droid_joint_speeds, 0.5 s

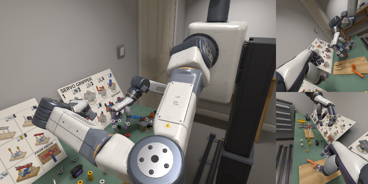R joints 27 1 -62 104 29 -65 26, 353 220 134, -20 33 -92, 62 77 14, 19, tips 15 23 124, 15 70 126, 7 43 74, -10 40 66, -21 39 60. L joints -25 64 25 107 122 -66 -69, 409 361 222, 18 -36 -92, -40 82 -40, 40, tips 15 -19 124, 21 -74 125, 4 -74 125, -12 -75 122, -28 -77 109. Torso joints 826. Base. Camera -71 757 596, 48 -78 -39, -86 -52 -1

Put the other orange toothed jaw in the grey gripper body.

[-0.14, -0.06, -0.12, -0.22, -0.42, 0.22, 0.05, 0.80, 0.000, 0.000, 0.000, 0.000, 0.000, 0.000, 0.000, 0.000, 0.000, 0.000, 0.000, 0.000, 0.000, 0.000, 0.000, 0.00, 0.00, 0.00, 0.00, 0.00, 0.00, 0.00, 0.59, 0.000, 0.000, 0.000, 0.000, 0.000, 0.000, 0.000, 0.000, 0.000, 0.000, 0.000, 0.000, 0.000, 0.000, 0.000, 0.000, 0.000, 0.000, 0.000]
